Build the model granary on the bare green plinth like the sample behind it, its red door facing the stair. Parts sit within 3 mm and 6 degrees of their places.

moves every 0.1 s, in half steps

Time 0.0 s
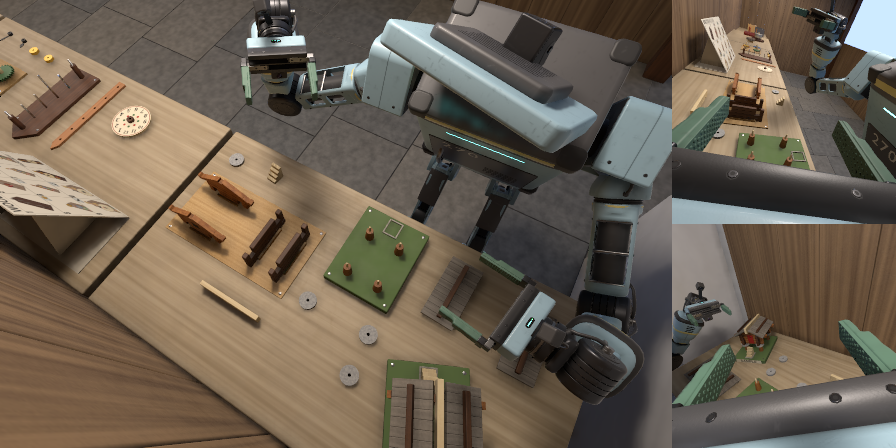C563 R467639385513508401402489486110e455710458 L544668305426508567567495574110e628718301

hold
B500498500
B499494500
B497488500
B496482500
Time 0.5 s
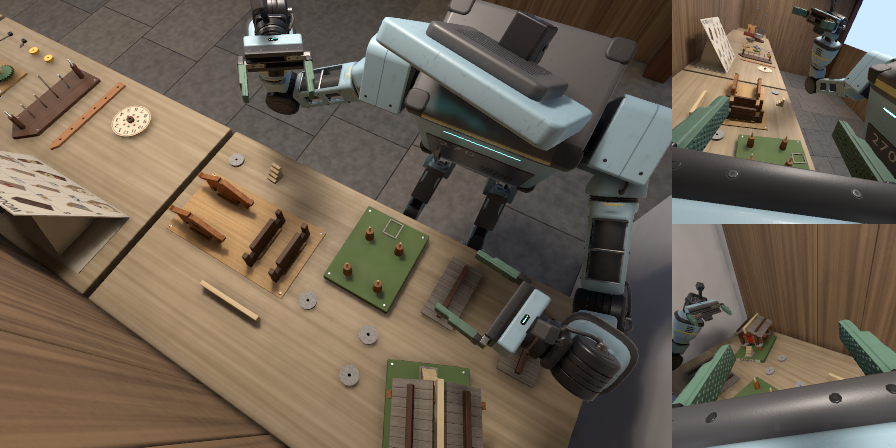C563 R465639387513508401402489486110e453710459 L542668307426508567567495574110e626718303

B495476500
B494471500
B493468500
B493466499
B493465499
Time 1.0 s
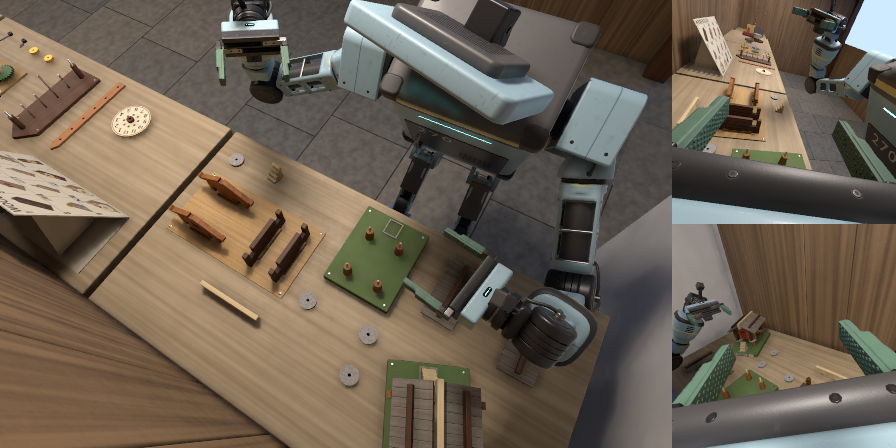C563 R452639399513508401402489486110e441710470 L529668319426508567567495574110e614718313

B493465500
B493466500
B493469500
B494472500
B495476500
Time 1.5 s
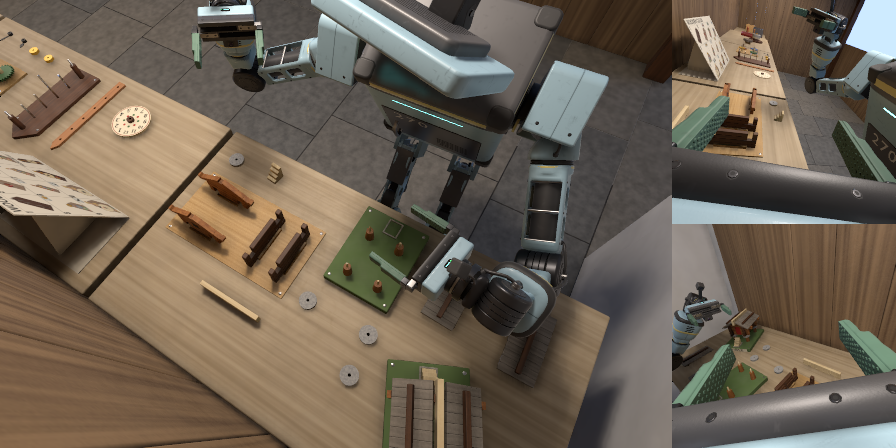C563 R439639411513508401402489486110e428710482 L516668331426509567567495574110e601718325

B496480500
B497486500
B498493500
hold
hold
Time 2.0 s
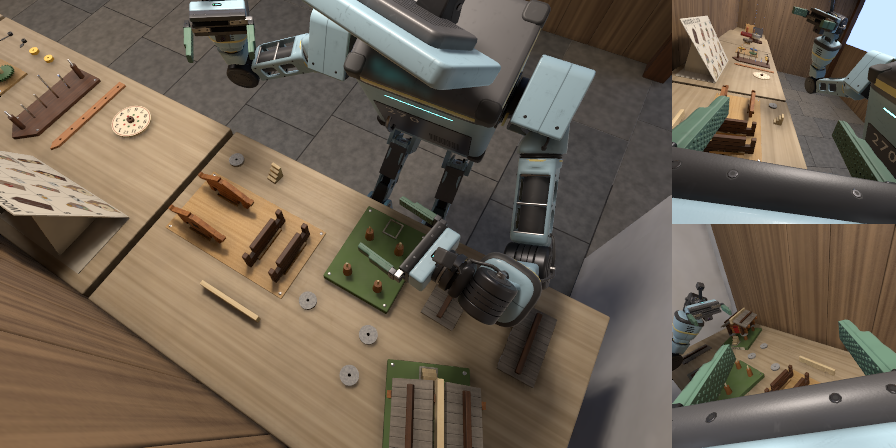C563 R435639414513508401402489486110e423710487 L512668334426508567567495574110e596718330

hold
hold
hold
hold
hold
L484524493498490490460
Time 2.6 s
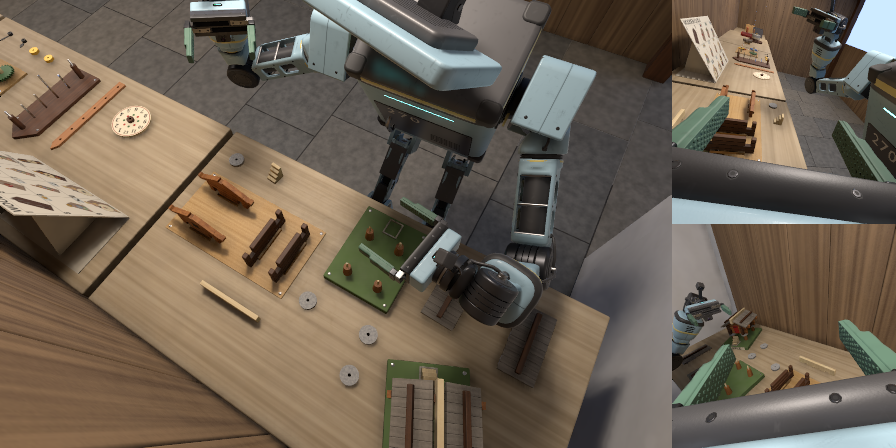C563 R435639414513508401402489486110e423710487 L512668334426508567567495574110e596718330

L466550487495480479460
L458562486493476475460
L458562483492474473474
L458564483492474473500
L458562483493474475500
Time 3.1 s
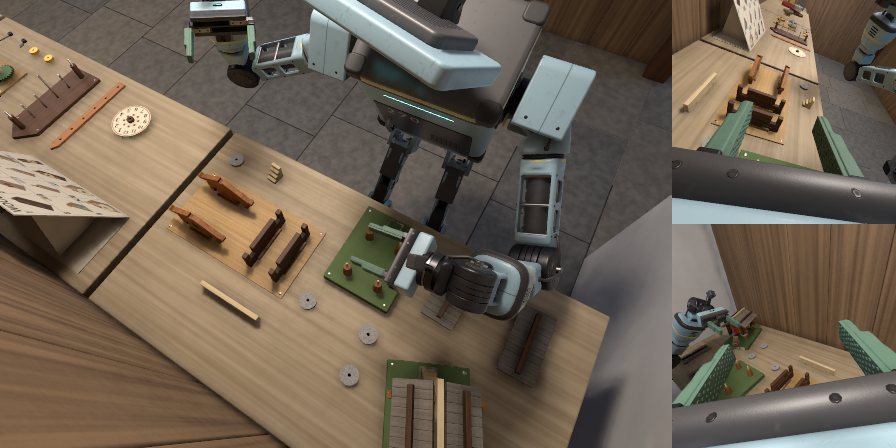C563 R435639414513508401402489486110e423710487 L502683330418529549547487587065e599717329

L461562483493474475500
L463560481492474473500
L464560483492474473500
L463558484492474473500
L463560484492474473500
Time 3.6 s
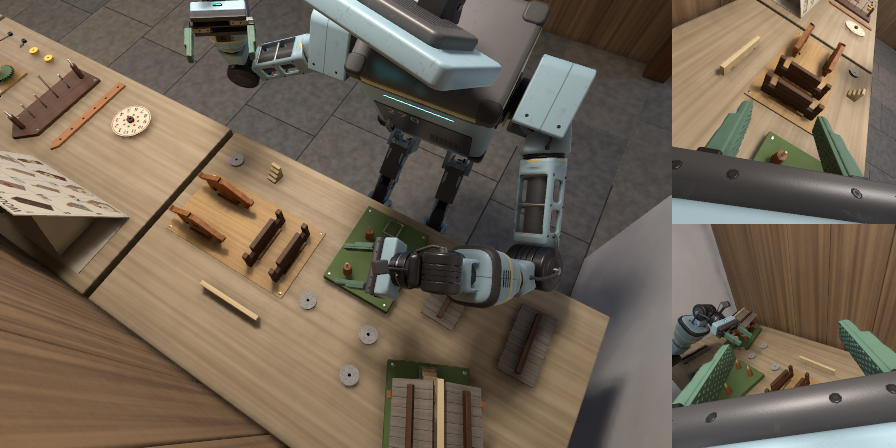C563 R435639414513508401402489486110e423710487 L491700326419552527522484596065e597715328

L464560483493474475500e469496501
L466562484493474475500
L466562484492474473500
L466562484492474473500
L464564483493474475500
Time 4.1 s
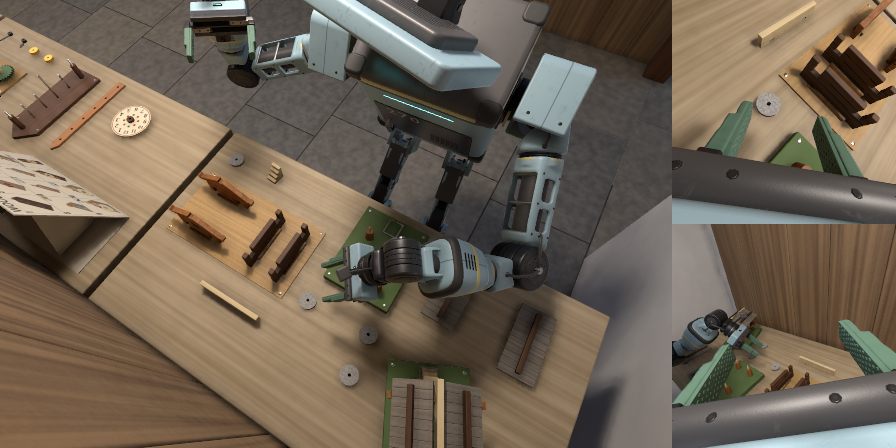C563 R435639414513508401402489486110e423710487 L481717321431572504495489599065e587713329

L464566483493474475500
L466568484492476473500
L470564485492478476500
L474556487494480480500
L484534493497488489500
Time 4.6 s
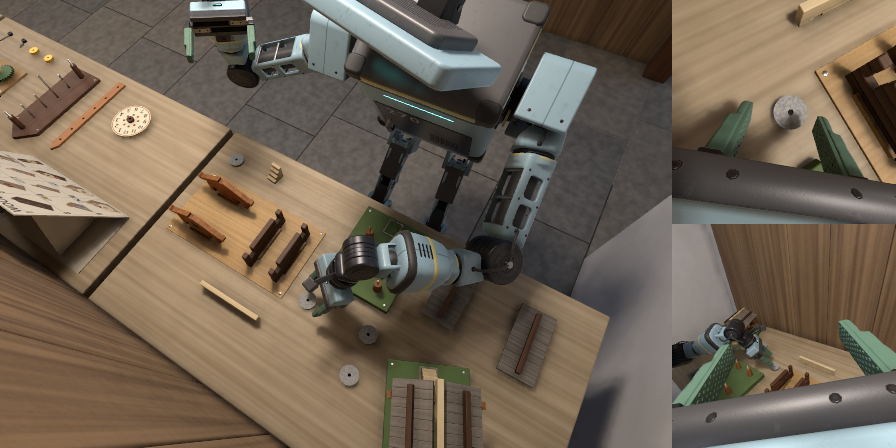C563 R435639414513508401402489486110e423710487 L473734317449585486472499596065e574711332

L494510497
hold
hold
L498502514
L494508524
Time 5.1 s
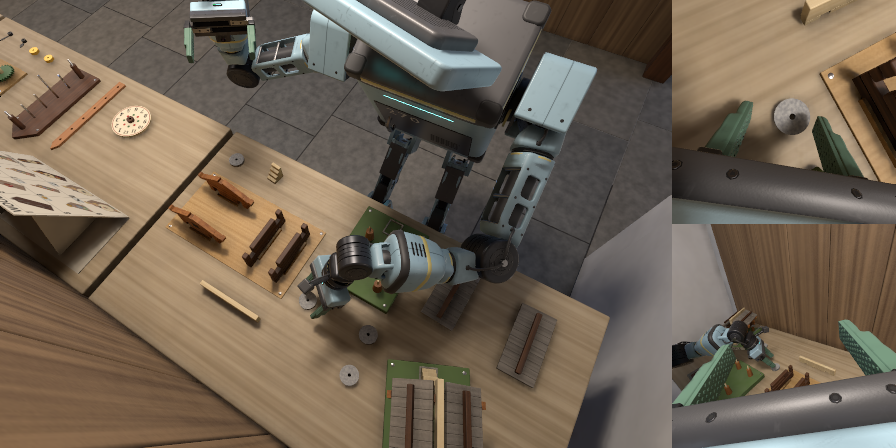C563 R435639414513508401402489486110e423710487 L472735318451586485470500595065e572711333

L488522516
L485534502
L487532496
L494520497
hold
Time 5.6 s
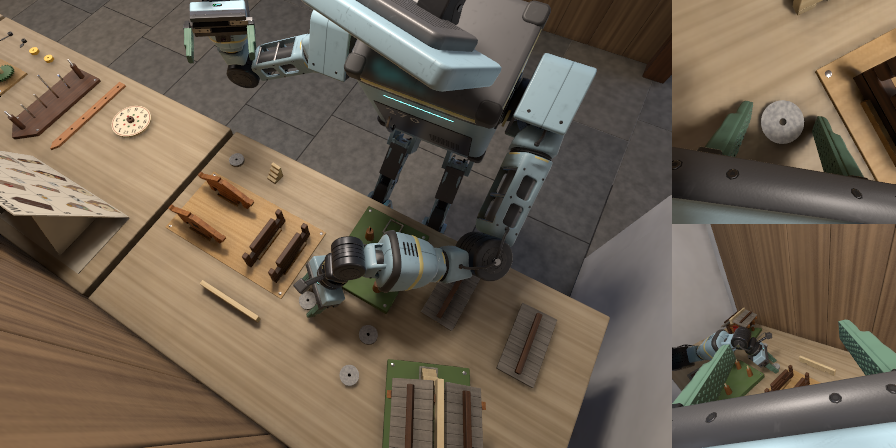C563 R435639414513508401402489486110e423710487 L469742319451586485470500596065e571713335

L500502500
L500500500500500500469
hold
hold
hold
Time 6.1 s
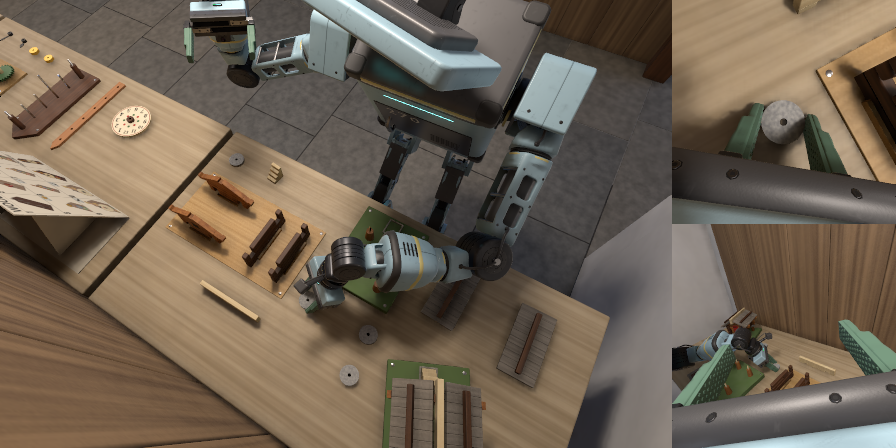C563 R435639414513508401402489486110e423710487 L469742319451586485471500596043e571713335

hold
hold
L501476501500498500500
L506450503500496500500
L522428515500492500500
L542424528500486500500
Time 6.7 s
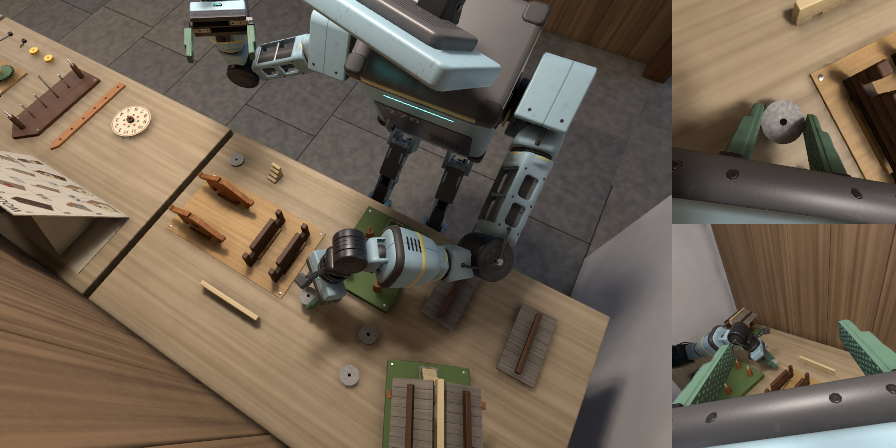C563 R435639414513508401402489486110e423710487 L471733321451586483467500595043e571710333

L555424538500482500500e519492488
L564432540500482500500e520496491
L569446546501482499500e524496489
L572464549501482499500e535482478
L558496540501484499500e540476475
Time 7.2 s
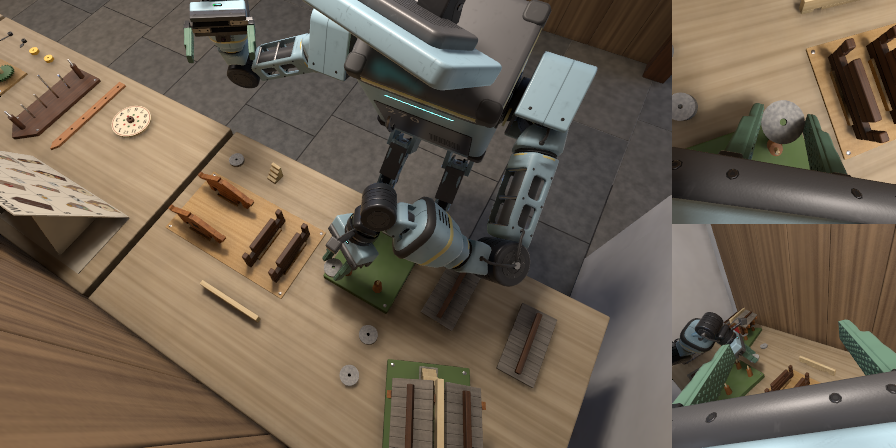C563 R435639414513508401402489486110e423710487 L488716332454585475452500588043e578708329

L541526527501488499500e535490483
L522526515501494499500e520500494
hold
hold
L500502500
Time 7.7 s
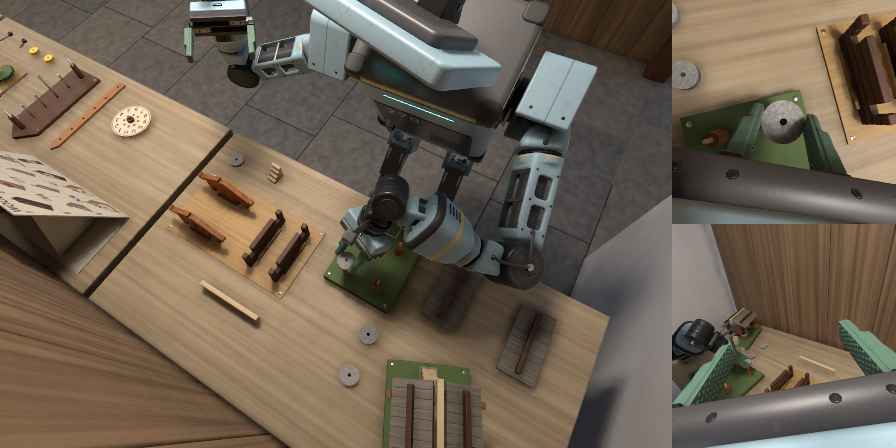C563 R435639414513508401402489486110e423710487 L494720336456586473447500585043e583706327

hold
hold
L501502499
L503506500499500501500
L503508500
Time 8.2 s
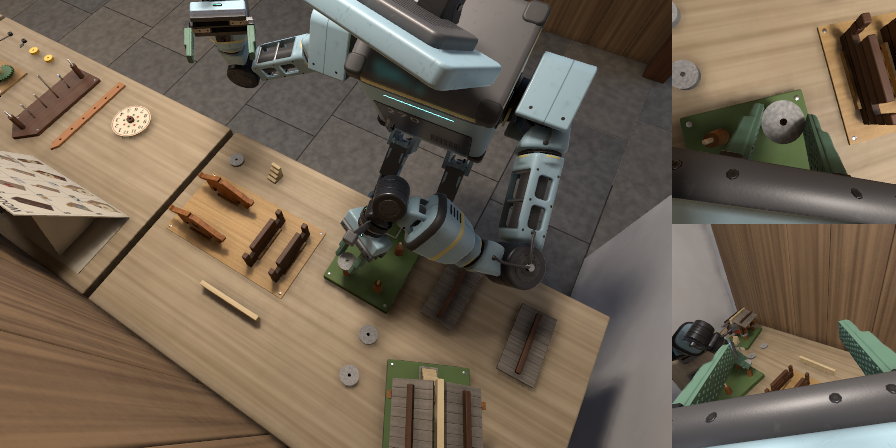C563 R435639414513508401402489486110e423710487 L494721336456585473447500585043e584707327

L501510501
L500510500
L500512500
L500512500
L500512500
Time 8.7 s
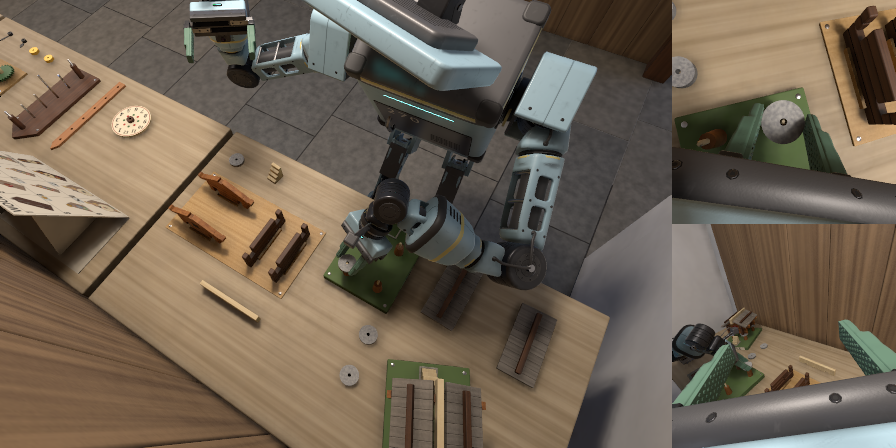C563 R435639414513508401402489486110e423710487 L494724336456585473447500585043e585709327

L500510500
L500512500
L500512500
L500512500
L500510500
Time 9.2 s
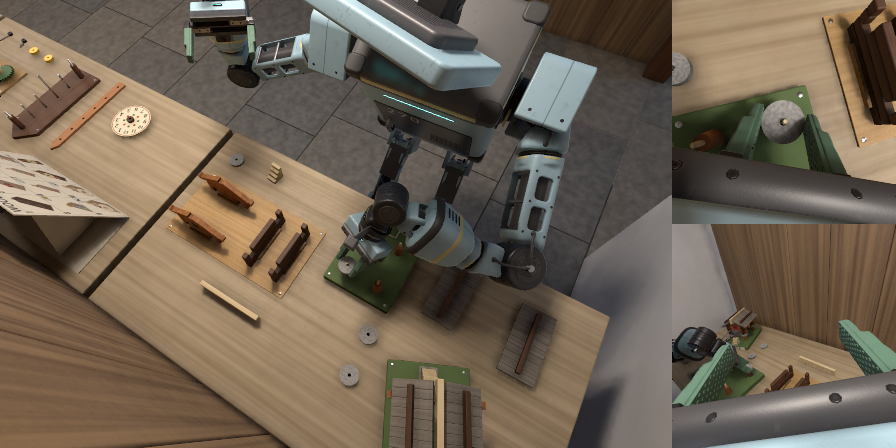C563 R435639414513508401402489486110e423710487 L494727336456585473447500585043e586710328

L500508500
hold
hold
L500504500500500500517
hold
hold
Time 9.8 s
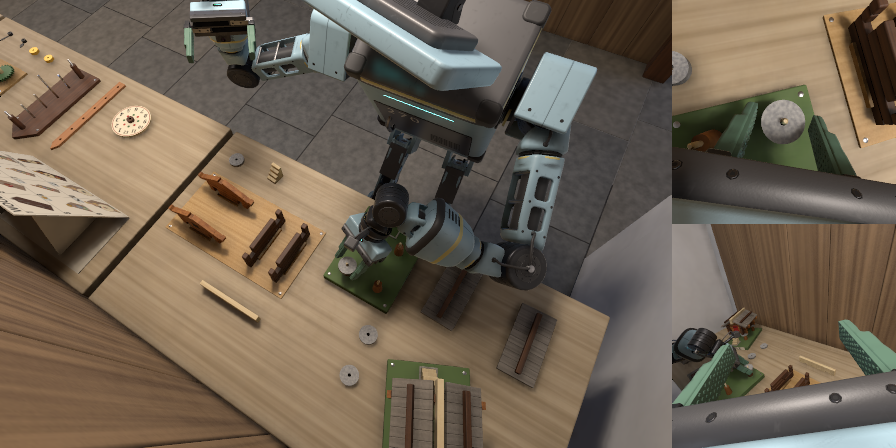C563 R435639414513508401402489486110e423710487 L494728336456585472447500585060e586711328

hold
hold
hold
L509472505
L517446505501498499500
L525442485501488499500e502464483
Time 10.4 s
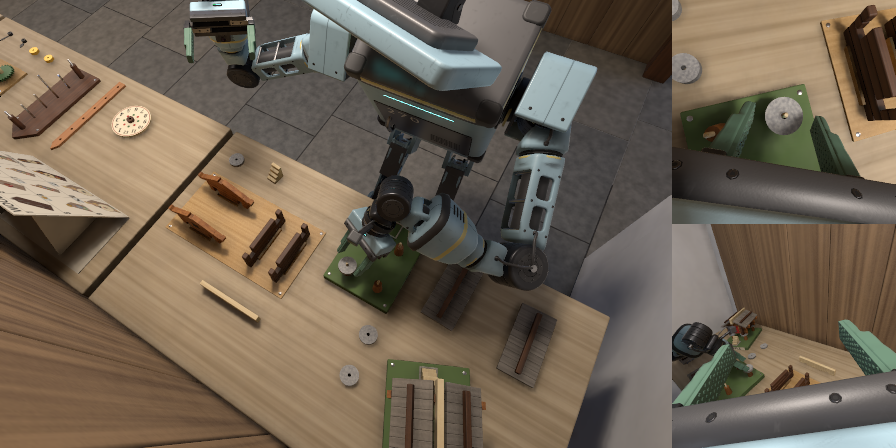C563 R435639414513508401402489486110e423710487 L496721336456586472446500584060e585708327

L530460459501476499500e516454477
L532482431501470499500e529464481
L531504417503468497504
L528522411503466497500
L525536414501466499500
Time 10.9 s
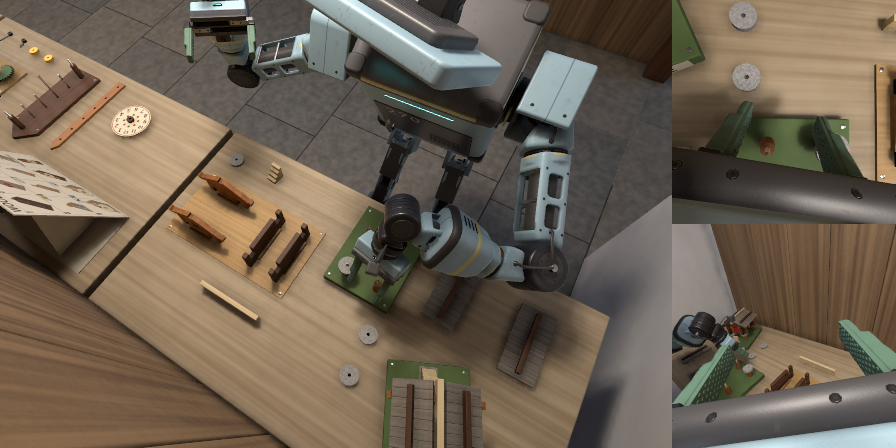C563 R435639414513508401402489486110e423710487 L504720316468587463424500565064e592702323

L521548416501466499500
L516556422501470499500
L508556439501476499500
L501550458500484500500
L499530480500492500500
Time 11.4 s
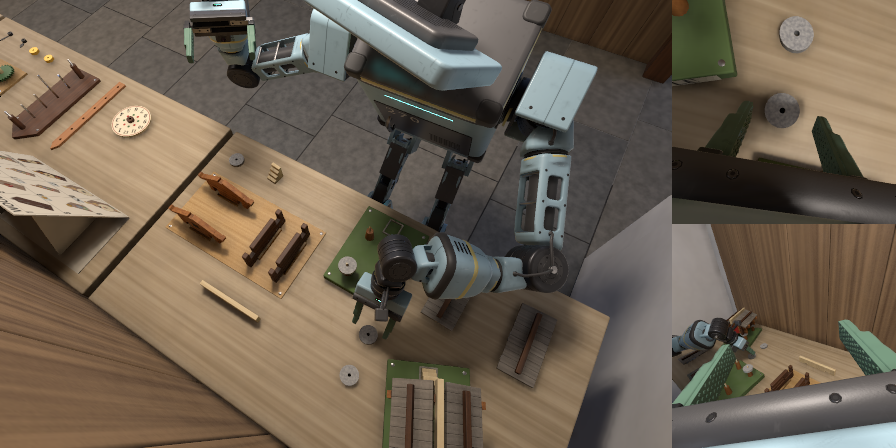C563 R435639414513508401402489486110e423710487 L507734300478588458412500547064e594706324

hold
hold
hold
L496512496497500500500
L493526493
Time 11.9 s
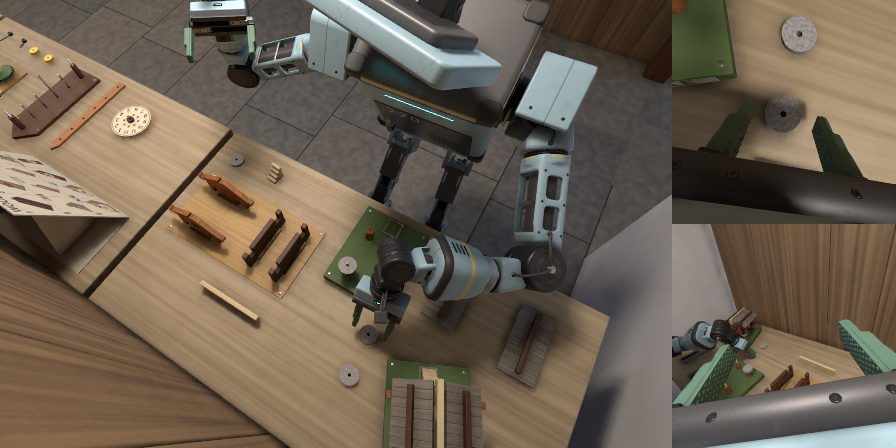C563 R435639414513508401402489486110e423710487 L507736299478587457411500546064e594707325

L491532492
L494528492
L497522492
L498514496
L499506499
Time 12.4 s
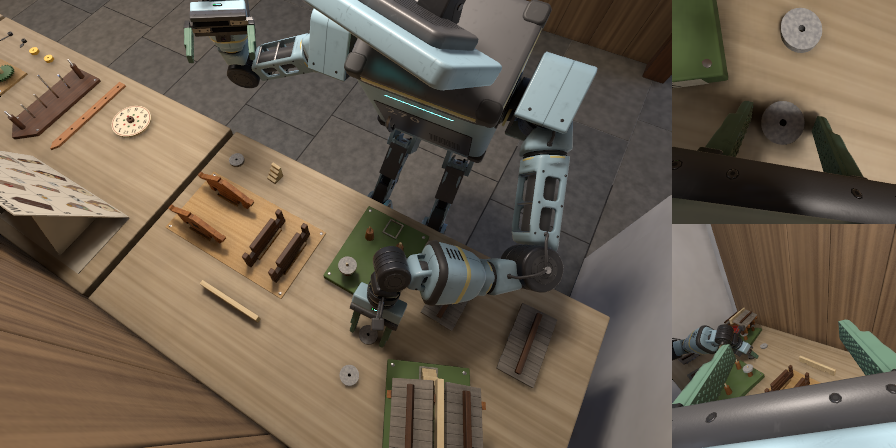C563 R435639414513508401402489486110e423710487 L505742297478587457411501546064e593709326

hold
hold
L500500500500500500470
hold
hold
hold
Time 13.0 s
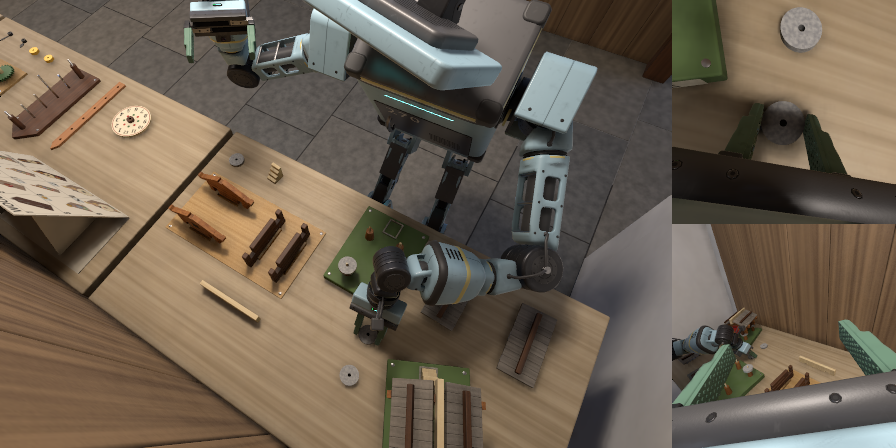C563 R435639414513508401402489486110e423710487 L505742297478587457411501546043e593709326

hold
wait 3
L499476501500504500500
L500448506500508500500
L501424520499514501500
L503420541500518500500
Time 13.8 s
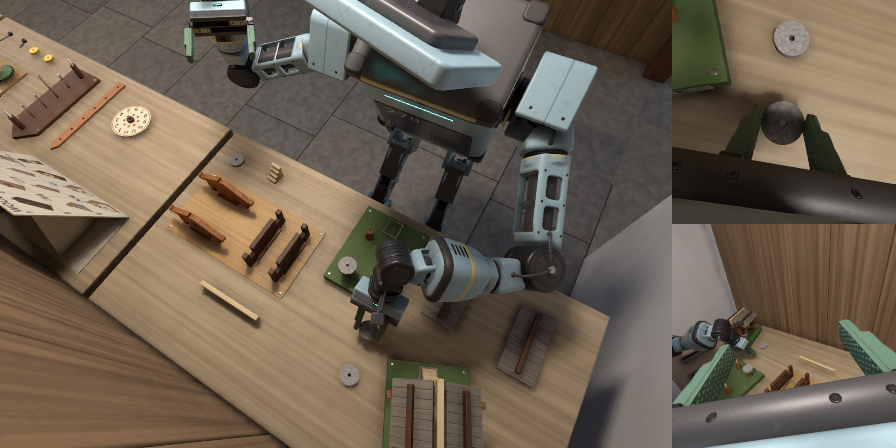C563 R435639414513508401402489486110e423710487 L505732299475587458414500552043e594705324

L503422558500522500500
L504432572500524500500
L503444585500526500500
L505456592501526499500e498472490
L505468597501526499500e500466489
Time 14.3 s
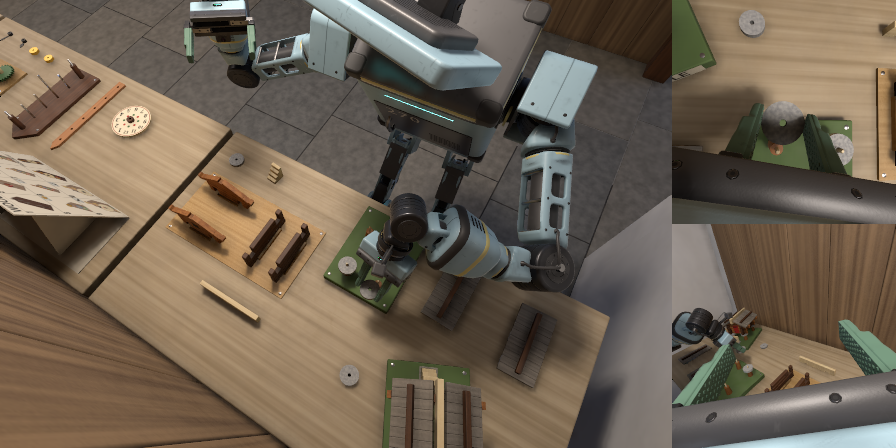C563 R435639414513508401402489486110e423710487 L506715319466587464428500569043e594699322

L505478600500526500500e498464490
L503490602500528500500e493470493
L505500603501528499500e484488499
L506514602503526500500e478508506
L505524597503524500500e479504505
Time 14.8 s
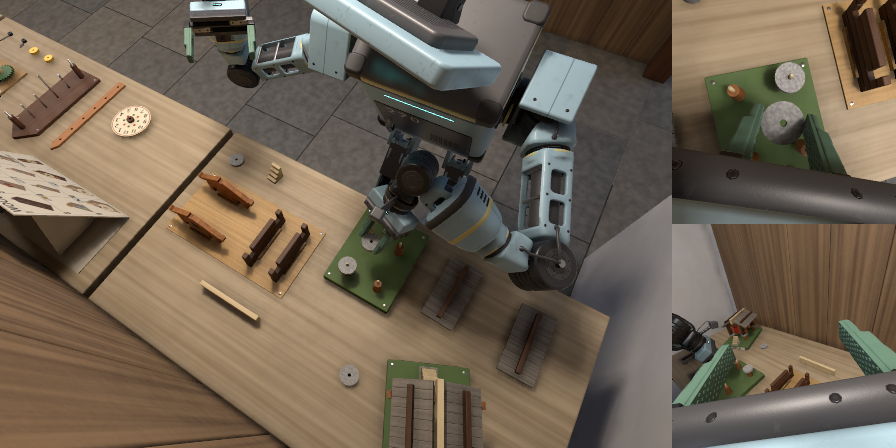C563 R435639414513508401402489486110e423710487 L508713346458587473447501585043e591694321

L504536578501520499500e485496502
L502538554500516500500e493502502
L502526527
hold
L500500500
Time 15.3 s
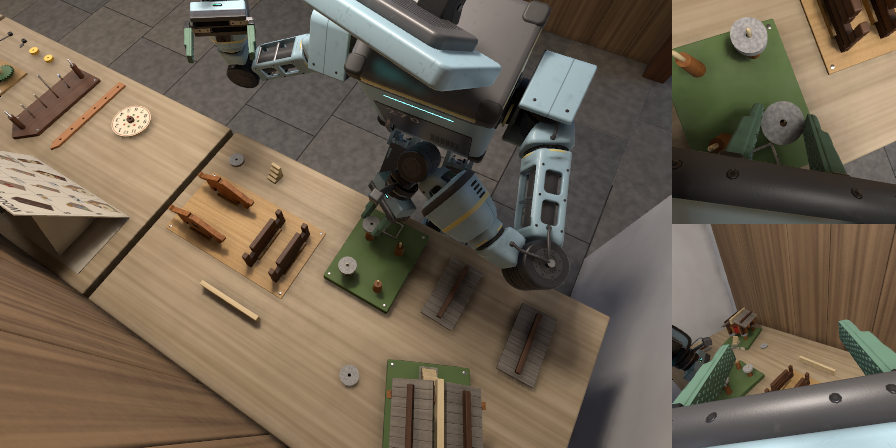C563 R435639414513508401402489486110e423710487 L509720359456587479457500590043e589695321

hold
hold
L497504500
L494508500500500497500
L494510500
L499510499
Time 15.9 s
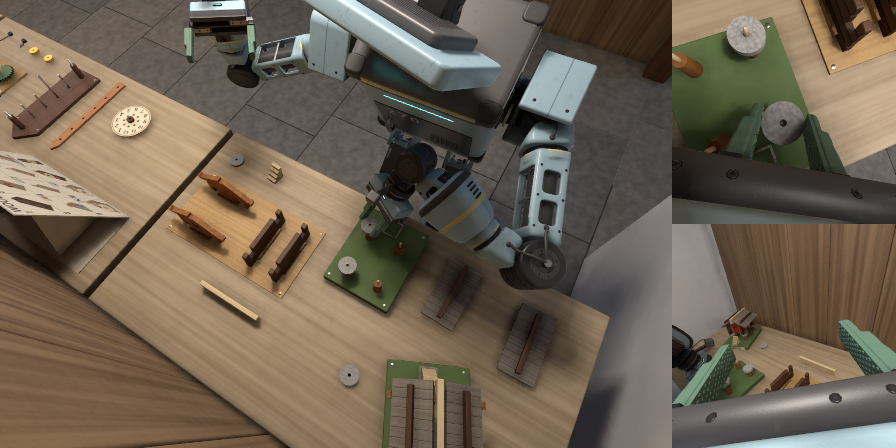C563 R435639414513508401402489486110e423710487 L508722359457588479457501590043e588695322

L500512500
L500512500
L500512500
L500510500
L500510500
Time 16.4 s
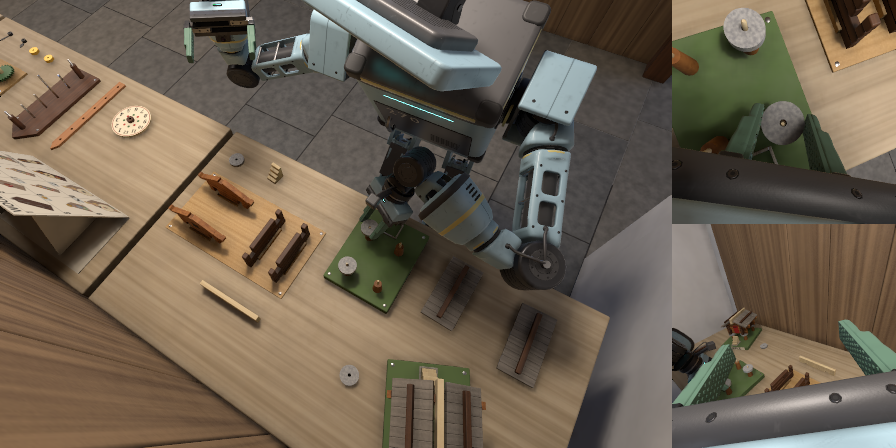C563 R435639414513508401402489486110e423710487 L508725359457588479457501590043e588697322

L500512500
L500512500
L500512500
L500510500
hold
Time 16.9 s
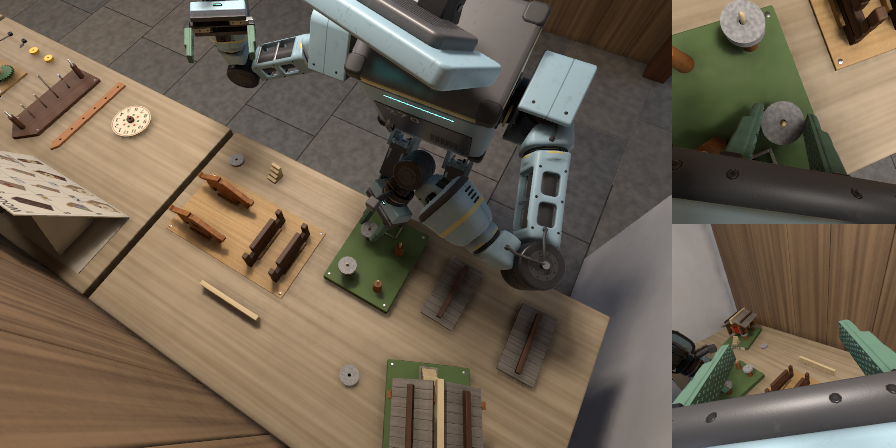C563 R435639414513508401402489486110e423710487 L508727359456587479457501590043e589699322

hold
L500502500500500500517
hold
hold
hold
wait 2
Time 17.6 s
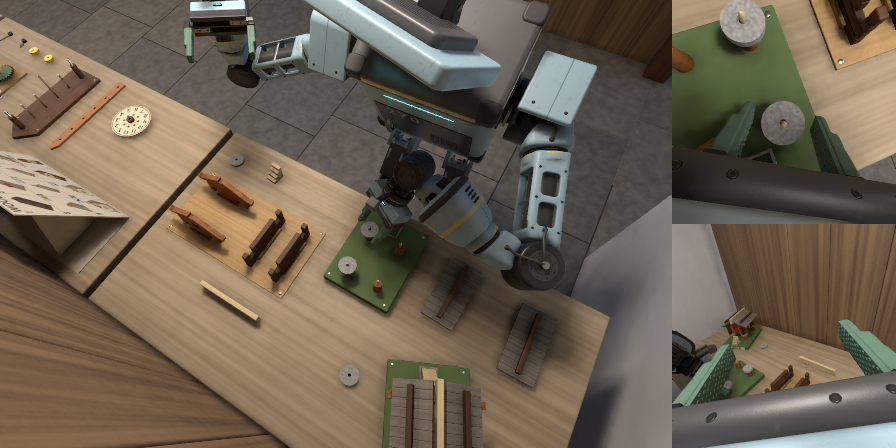C563 R435639414513508401402489486110e423710487 L508728359456587479457501590060e589699322

L510470504
L516442501
L509440470500490500500
L498458435500480500504
L488482410499474501500
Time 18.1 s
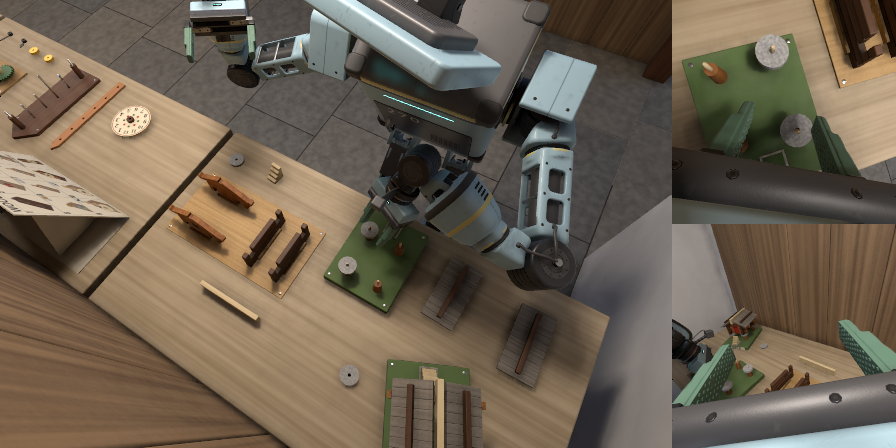C563 R435639414513508401402489486110e423710487 L509716350458587474449501586064e590693321

L484500397499474501500
L482512393499476501500e525496496
L482516396499476501500e520496497
L482518396499476501500
L481522397499476501500
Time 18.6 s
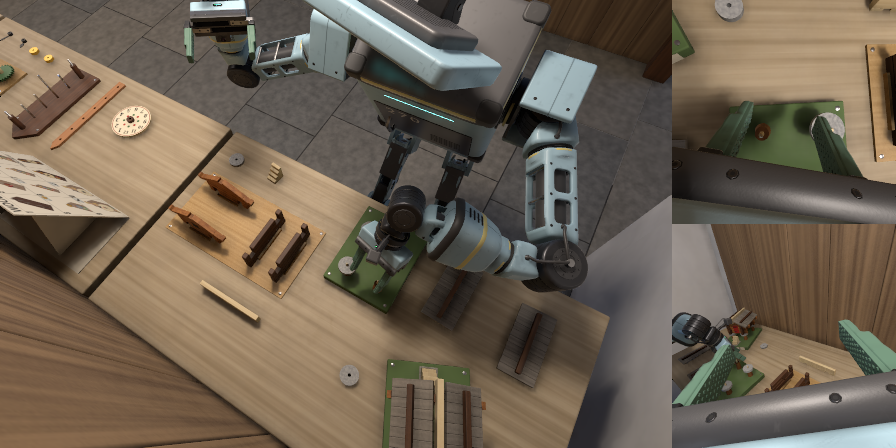C563 R435639414513508401402489486110e423710487 L504720322465587465430501572064e595692320

L481522397497476503500
L480526399497476503500
L480528399497476503500
L478530400499476501500
L478532400499478501500
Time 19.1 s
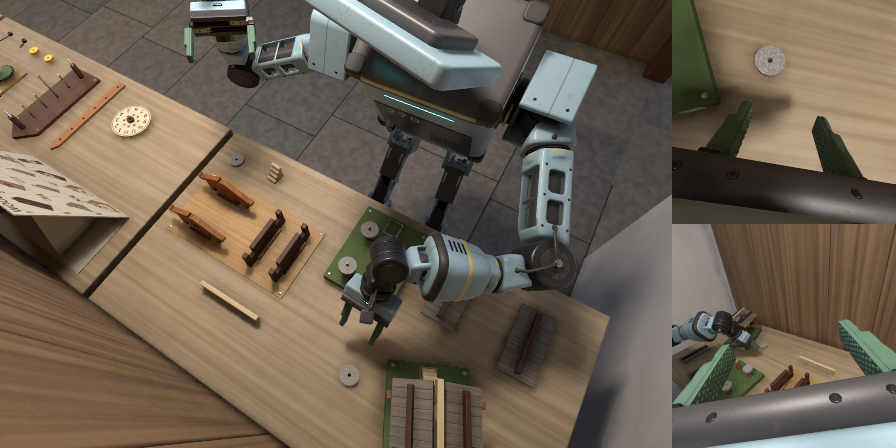C563 R435639414513508401402489486110e423710487 L499727294472586457416500554064e591694321

L478534406497480503500
L482534420497482503500
L487530438499486501500
L490518466497492500500
hold
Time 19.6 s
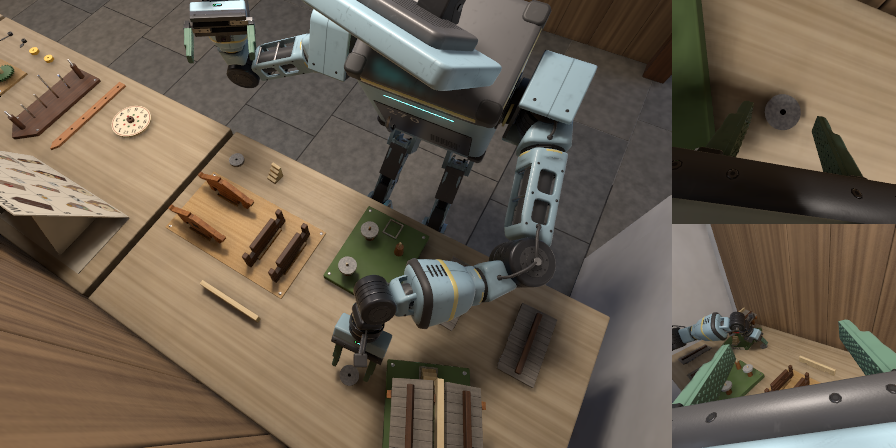C563 R435639414513508401402489486110e423710487 L496734278478585452410500543064e583695323

hold
hold
L498514496
L494528492501500501500
L493532490
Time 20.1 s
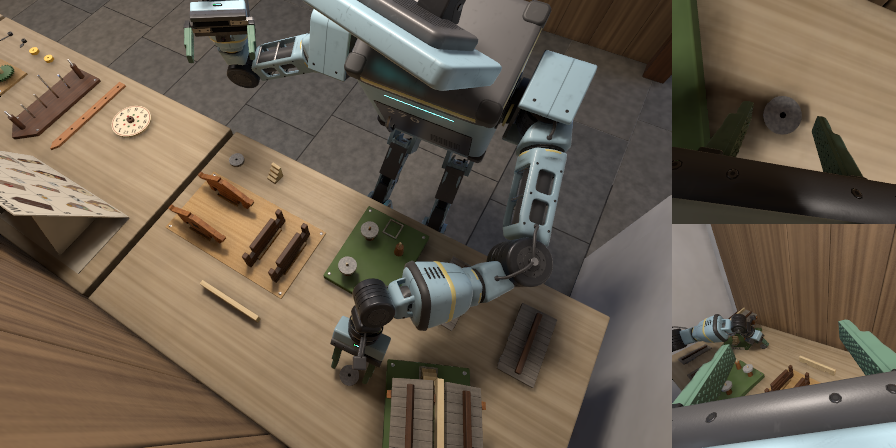C563 R435639414513508401402489486110e423710487 L495738276477585453410500543064e582696323

L494528492
L496520493
L498514493
hold
hold
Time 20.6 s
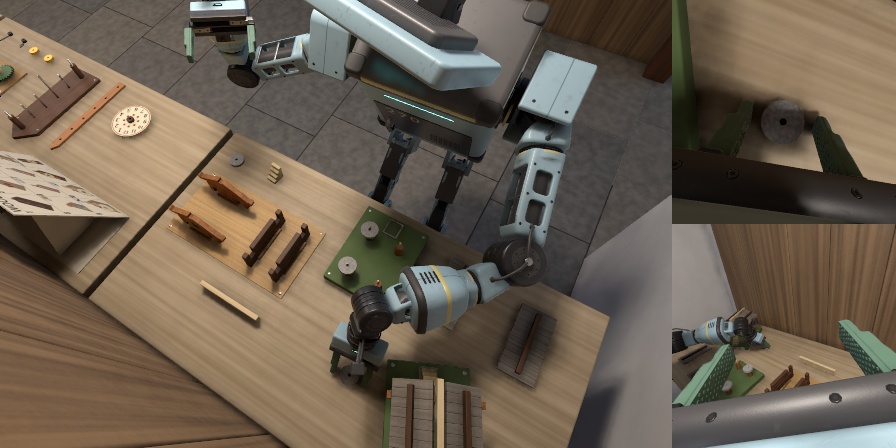C563 R435639414513508401402489486110e423710487 L494742275477585453410500543064e580698324

L500500500500500500470
hold
hold
hold
hold
hold
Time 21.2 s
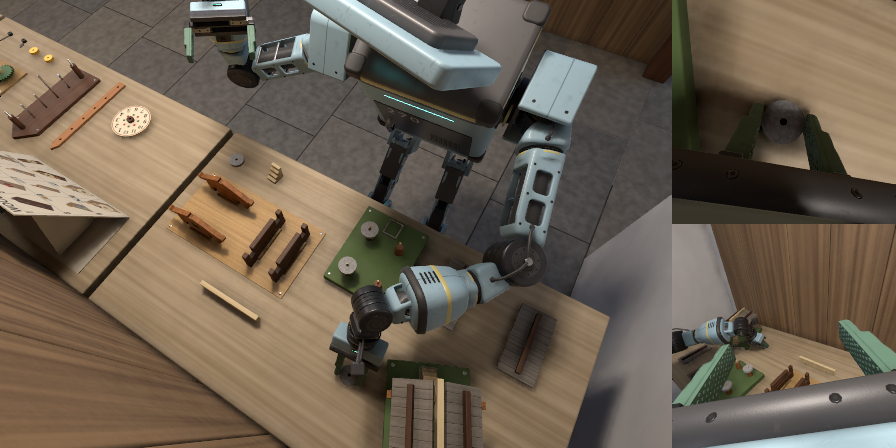C563 R435639414513508401402489486110e423710487 L494742275477585453410500543043e580698324

L499478501
L502454507500504500500
L509436528500510500500
L519434553500516500500
L524438569500518500500
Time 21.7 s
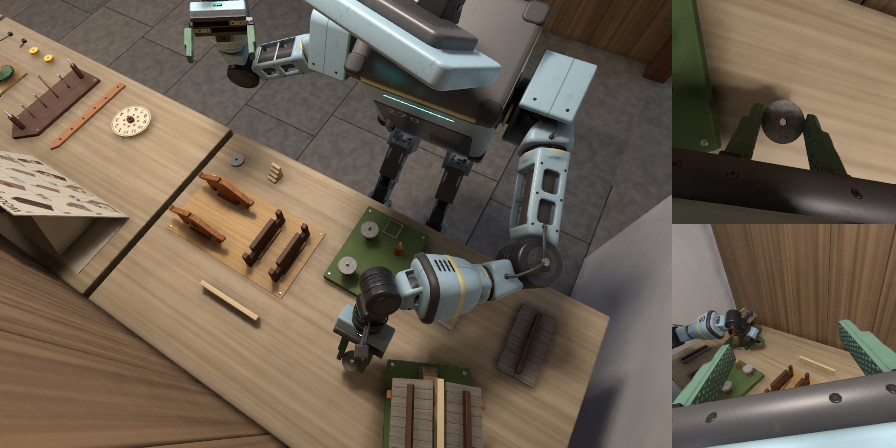C563 R435639414513508401402489486110e423710487 L497728283473585454414500551043e585694322

L528446575500518500500e549480486
L530454582500520500500
L531458587501520499500
L531464590501520499500
L531474590501520499500
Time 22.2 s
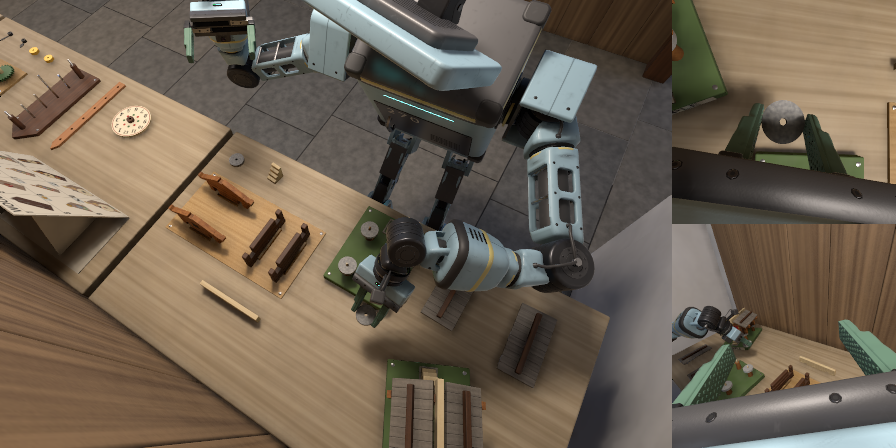C563 R435639414513508401402489486110e423710487 L505717305465585460425500566043e597690319

L533488591500520500500
L531500590500518500500
L525518573501516499500
L517530549501512499500
L509526525
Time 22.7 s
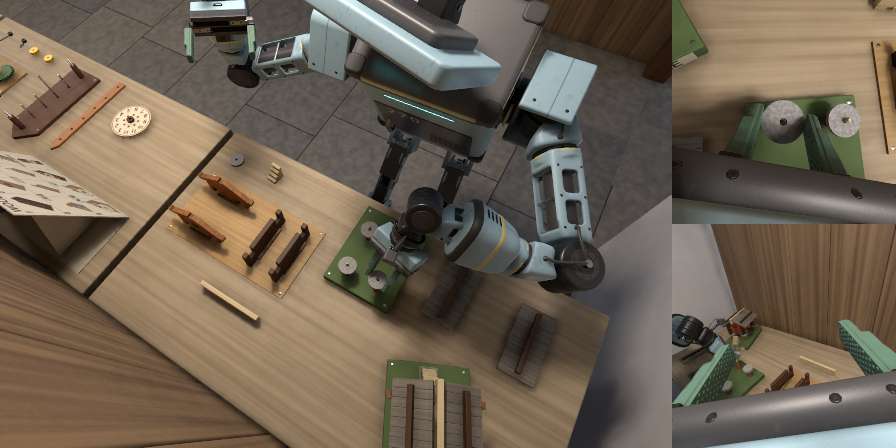C563 R435639414513508401402489486110e423710487 L512720324460585465434500576043e604693319

L503510508
hold
hold
L500502500
L500506500503502500500
L500510500
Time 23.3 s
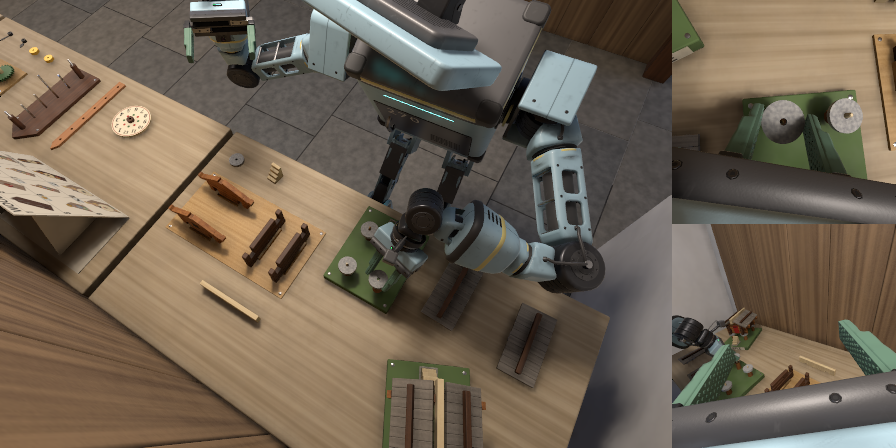C563 R435639414513508401402489486110e423710487 L512721324460585466435499576043e605694320

L500510500501500499500
L500512503
L499512501
L500512500
L500512500
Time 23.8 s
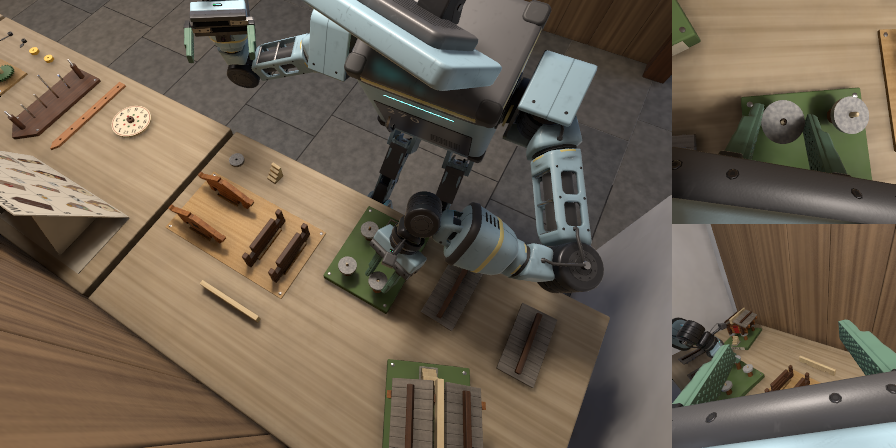C563 R435639414513508401402489486110e423710487 L512724324460586467435500576043e605696320

L500512500
L500512500
L500510500
L500510500
L500510500
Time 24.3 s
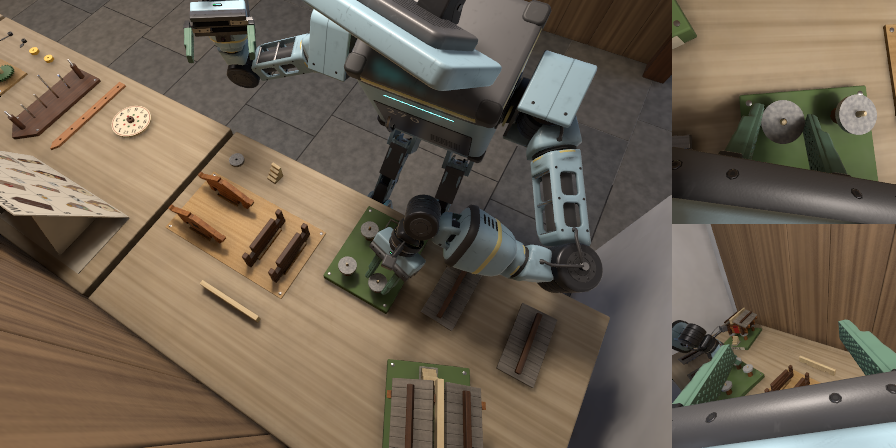C563 R435639414513508401402489486110e423710487 L512727324461586467435500576043e605697321

hold
hold
L500502500500500500517
hold
hold
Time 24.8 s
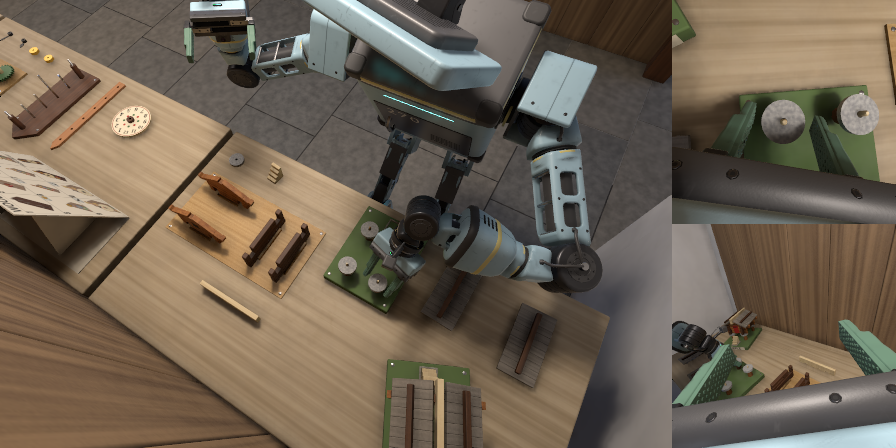C563 R435639414513508401402489486110e423710487 L512728324460585466435500576060e606698321

hold
hold
hold
R506518497507486501460 L509472505e503480494
R511536497516472501460 L520444508500498500500e508466491
R513544498519466504460 L546438494500492500500e531464493
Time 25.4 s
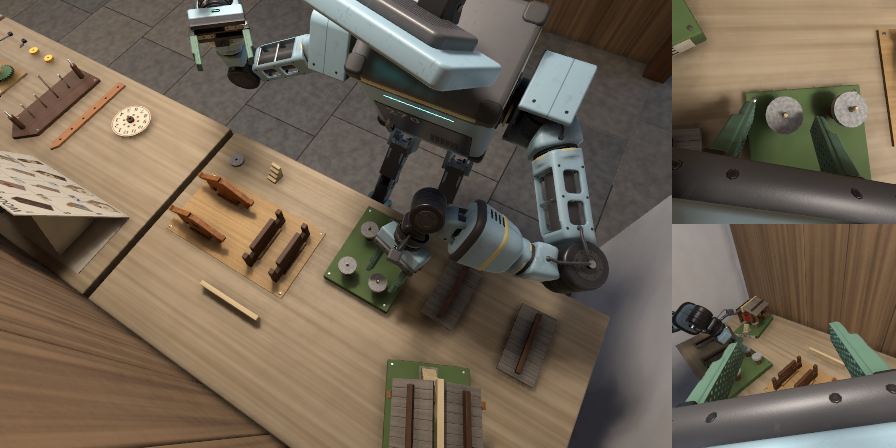C563 R437644414526515404404490473085e423711486 L515720325461585466434499575060e606694320

R514546497519466506460 L573448481500488500500
R515546495519466506500 L590460469500486500500
R514546497519466506500 L594466464500486500500
R511546497517466508500 L594472464500486500500
R510546498517468508500 L592474463497486500500
